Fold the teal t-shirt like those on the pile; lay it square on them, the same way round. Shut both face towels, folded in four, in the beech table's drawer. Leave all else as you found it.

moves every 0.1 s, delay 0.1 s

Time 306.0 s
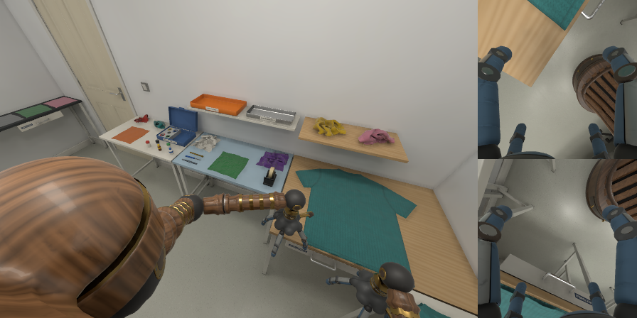C540 R623729294500600500417500556196t500390679i609500679m500609679r391500679e593673195 L556713356500600500583500444195t500610679i610500679m500390679r390500679e452648351 E534540

hold
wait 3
E495500
E475502
E444505
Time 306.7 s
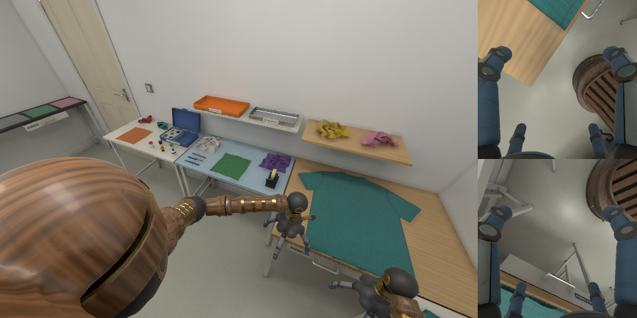C540 R623729294500600500417500556196t500390679i609500679m500609679r391500679e593673195 L556713356500600500583500444195t500610679i610500679m500390679r390500679e452648351 E534540

E410508
E382510
E365511
E360511
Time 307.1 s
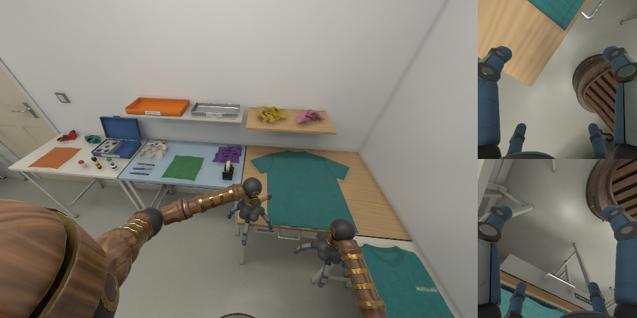C542 R589729336500600500402500520196t500390679i609500679m500609679r391500679e599673233 L503712368500600500598500480195t500610679i610500679m500390679r390500679e409647323 E512542

E370511
E392509
E425506
hold
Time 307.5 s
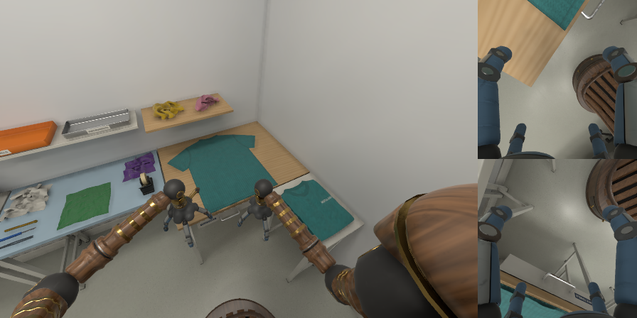C545 R521728367500600500406500467196t500390679i609500679m500609679r391500679e583672285 L432711350500600500594500533195t500610679i610500679m500390679r390500679e374646263 E481545

hold
hold
hold
hold
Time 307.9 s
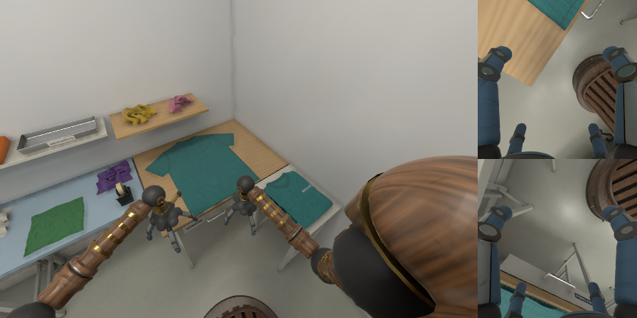C545 R508728369500600500409500458196t500390679i609500679m500609679r391500679e578672293 L420711343500600500591500542195t500610679i610500679m500390679r390500679e371646251 E475545

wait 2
Li502500499r498500499
Li510500496r490500496
Li517500492r483500492
Li524500487r476500487
Li524500486r476500486
Li520500486r480500486
